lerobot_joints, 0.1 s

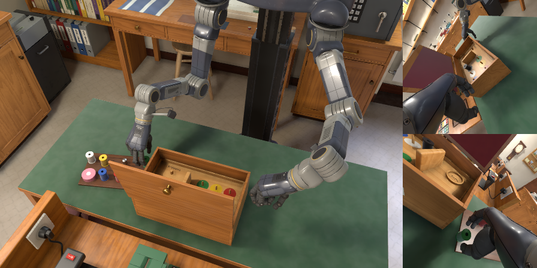R joints 11 27 2 88 9 -79 -16, 566 -272 60, 0 0 -100, 100 7 0, 43, tips 15 18 125, 24 75 125, 7 76 125, -10 41 66, -21 39 59. L joints 24 74 -41 40 76 -90 -85, 656 205 187, 20 1 -98, -5 100 0, 30, tips 15 -24 124, 24 -70 126, 6 -69 125, -10 -40 66, -22 -39 60. Torso joints 582. Base. Camera 1179 239 1040, -61 -28 -75, -40 92 -2
{"right_j1.pos": 11.2, "right_j2.pos": 26.6, "right_j3.pos": 2.3, "right_j4.pos": 88.2, "right_j5.pos": 9.4, "right_j6.pos": -79.2, "right_j7.pos": -16.1, "right_grip.pos": 44, "right_thumb_x.pos": 14.8, "right_thumb_y.pos": 18.1, "right_thumb_z.pos": 124.5, "right_index_x.pos": 24.2, "right_index_y.pos": 75.3, "right_index_z.pos": 125.2, "right_middle_x.pos": 6.6, "right_middle_y.pos": 76.2, "right_middle_z.pos": 125.5, "right_ring_x.pos": -9.9, "right_ring_y.pos": 40.6, "right_ring_z.pos": 65.7, "right_little_x.pos": -21.0, "right_little_y.pos": 38.9, "right_little_z.pos": 59.1, "left_j1.pos": 24.1, "left_j2.pos": 73.7, "left_j3.pos": -40.7, "left_j4.pos": 40.3, "left_j5.pos": 76.0, "left_j6.pos": -89.8, "left_j7.pos": -84.7, "left_grip.pos": 31, "left_thumb_x.pos": 15.3, "left_thumb_y.pos": -24.3, "left_thumb_z.pos": 124.0, "left_index_x.pos": 24.0, "left_index_y.pos": -69.6, "left_index_z.pos": 125.8, "left_middle_x.pos": 6.0, "left_middle_y.pos": -69.4, "left_middle_z.pos": 125.4, "left_ring_x.pos": -9.7, "left_ring_y.pos": -40.1, "left_ring_z.pos": 65.9, "left_little_x.pos": -21.5, "left_little_y.pos": -39.3, "left_little_z.pos": 59.6, "t1.pos": 582.0, "forward.pos": 0.0, "left.pos": 0.0, "turn_left.pos": 0.0}

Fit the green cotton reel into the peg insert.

{"right_j1.pos": 11.1, "right_j2.pos": 25.5, "right_j3.pos": 2.3, "right_j4.pos": 87.2, "right_j5.pos": 9.5, "right_j6.pos": -77.1, "right_j7.pos": -16.4, "right_grip.pos": 45, "right_thumb_x.pos": 14.9, "right_thumb_y.pos": 17.8, "right_thumb_z.pos": 124.6, "right_index_x.pos": 24.2, "right_index_y.pos": 75.4, "right_index_z.pos": 125.1, "right_middle_x.pos": 6.6, "right_middle_y.pos": 76.3, "right_middle_z.pos": 125.4, "right_ring_x.pos": -10.0, "right_ring_y.pos": 40.0, "right_ring_z.pos": 66.3, "right_little_x.pos": -21.5, "right_little_y.pos": 38.6, "right_little_z.pos": 58.9, "left_j1.pos": 24.1, "left_j2.pos": 73.7, "left_j3.pos": -40.7, "left_j4.pos": 40.3, "left_j5.pos": 76.0, "left_j6.pos": -89.8, "left_j7.pos": -84.7, "left_grip.pos": 31, "left_thumb_x.pos": 15.3, "left_thumb_y.pos": -24.4, "left_thumb_z.pos": 124.0, "left_index_x.pos": 24.0, "left_index_y.pos": -69.6, "left_index_z.pos": 125.8, "left_middle_x.pos": 5.8, "left_middle_y.pos": -68.8, "left_middle_z.pos": 125.1, "left_ring_x.pos": -9.8, "left_ring_y.pos": -40.1, "left_ring_z.pos": 66.0, "left_little_x.pos": -21.3, "left_little_y.pos": -39.3, "left_little_z.pos": 59.6, "t1.pos": 582.0, "forward.pos": 0.0, "left.pos": 0.0, "turn_left.pos": 0.0}
